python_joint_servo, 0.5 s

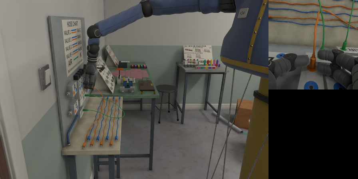R joints 89 56 -110 82 -62 -4 37, 852 -569 177, 15 -4 -99, 19 98 -1, 14, tips 0 -19 158, 15 17 159, -15 17 160. Torso joints 917. Base. Camera 870 772 606, -22 -92 -32, -97 23 1
arm.servo_j([1.548, 0.980, -1.927, 1.429, -1.075, -0.078, 0.643])
arm.gripper.move(0.014)
arm.move_thumb(0.000, -0.019, 0.158)
arm.move_index(0.015, 0.017, 0.159)
arm.move_middle(-0.015, 0.017, 0.160)
torso.move(0.917)
base.move(0.000, 0.000, 0.000)

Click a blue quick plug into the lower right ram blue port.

arm.servo_j([1.563, 1.002, -1.915, 1.464, -1.101, -0.089, 0.680])
arm.gripper.move(0.013)
arm.move_thumb(0.000, -0.018, 0.158)
arm.move_index(0.015, 0.018, 0.159)
base.move(0.000, 0.000, 0.001)
